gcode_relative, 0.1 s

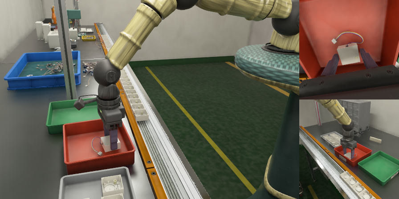R 465 460 27, 0 1 -100, 82 -58 -1, 61. Camera 35 962 476, 45 -78 -42, -86 -51 2

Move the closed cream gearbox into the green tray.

G91 G1 X0.1 Y0.1 Z-0.5 A0.0 B0.0 C0.0 S57.2
